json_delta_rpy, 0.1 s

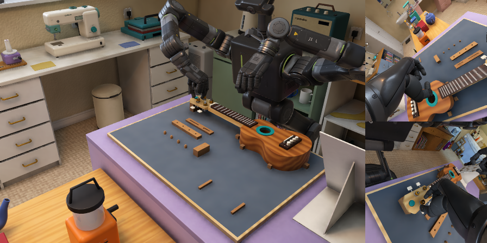R 429 -16 99, 1 0 -100, -49 87 0, 10, tips 15 29 125, 15 64 125, 6 43 66, -10 40 58, -22 40 54. L 434 235 203, 0 0 -100, -100 0 0, 10, tips 17 -29 106, 17 -65 108, 6 -43 74, -10 -40 66, -21 -39 59. Base. Camera 1245 870 686, -55 -66 -51, -77 64 -1

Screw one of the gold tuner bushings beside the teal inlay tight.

{"right": {"position": {"x": -0.4, "y": -0.1, "z": 0.0}, "rotation": {"roll": -0.1, "pitch": 0.1, "yaw": 12.3}, "grip": 0.11, "little": {"little_x": 0.4, "little_y": -0.5, "little_z": 1.9}}}
